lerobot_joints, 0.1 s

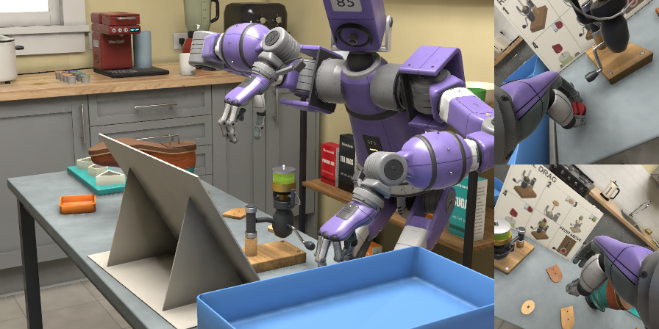R joints 142 27 -87 110 -108 102 -81, 523 -46 230, 0 0 -100, 94 -34 0, 46, tips 15 17 124, 24 77 125, 6 77 125, -10 40 66. L joints 101 59 -74 93 67 -50 18, 611 269 15, 0 0 -100, -95 32 0, 28, tips 15 -24 124, 24 -66 125, 6 -67 126, -11 -43 56. Torso joints 299. Base. Camera 1777 1040 575, -74 -63 -24, -65 76 0
{"right_j1.pos": 142.2, "right_j2.pos": 26.9, "right_j3.pos": -87.4, "right_j4.pos": 110.4, "right_j5.pos": -108.2, "right_j6.pos": 102.0, "right_j7.pos": -80.9, "right_grip.pos": 48, "right_thumb_x.pos": 15.2, "right_thumb_y.pos": 16.8, "right_thumb_z.pos": 124.1, "right_index_x.pos": 23.6, "right_index_y.pos": 77.4, "right_index_z.pos": 125.4, "right_middle_x.pos": 6.0, "right_middle_y.pos": 77.4, "right_middle_z.pos": 125.2, "right_ring_x.pos": -10.2, "right_ring_y.pos": 40.2, "right_ring_z.pos": 66.1, "left_j1.pos": 100.7, "left_j2.pos": 59.1, "left_j3.pos": -74.2, "left_j4.pos": 92.7, "left_j5.pos": 66.8, "left_j6.pos": -50.0, "left_j7.pos": 18.2, "left_grip.pos": 29, "left_thumb_x.pos": 14.8, "left_thumb_y.pos": -23.9, "left_thumb_z.pos": 124.4, "left_index_x.pos": 23.9, "left_index_y.pos": -66.1, "left_index_z.pos": 125.5, "left_middle_x.pos": 6.5, "left_middle_y.pos": -66.8, "left_middle_z.pos": 125.6, "left_ring_x.pos": -10.7, "left_ring_y.pos": -42.7, "left_ring_z.pos": 55.9, "t1.pos": 298.6, "forward.pos": 0.0, "left.pos": 0.0, "turn_left.pos": 0.0}

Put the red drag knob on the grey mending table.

{"right_j1.pos": 142.2, "right_j2.pos": 26.9, "right_j3.pos": -87.4, "right_j4.pos": 110.4, "right_j5.pos": -108.2, "right_j6.pos": 102.0, "right_j7.pos": -80.9, "right_grip.pos": 48, "right_thumb_x.pos": 15.3, "right_thumb_y.pos": 16.7, "right_thumb_z.pos": 124.1, "right_index_x.pos": 23.6, "right_index_y.pos": 76.7, "right_index_z.pos": 125.6, "right_middle_x.pos": 5.9, "right_middle_y.pos": 76.7, "right_middle_z.pos": 125.4, "right_ring_x.pos": -10.2, "right_ring_y.pos": 40.2, "right_ring_z.pos": 65.4, "left_j1.pos": 100.7, "left_j2.pos": 59.1, "left_j3.pos": -74.2, "left_j4.pos": 92.7, "left_j5.pos": 66.8, "left_j6.pos": -50.0, "left_j7.pos": 18.1, "left_grip.pos": 35, "left_thumb_x.pos": 14.8, "left_thumb_y.pos": -18.4, "left_thumb_z.pos": 124.4, "left_index_x.pos": 23.8, "left_index_y.pos": -72.1, "left_index_z.pos": 125.5, "left_middle_x.pos": 6.5, "left_middle_y.pos": -73.8, "left_middle_z.pos": 125.6, "left_ring_x.pos": -10.7, "left_ring_y.pos": -42.2, "left_ring_z.pos": 57.8, "t1.pos": 298.6, "forward.pos": -0.1, "left.pos": 0.2, "turn_left.pos": 0.0}
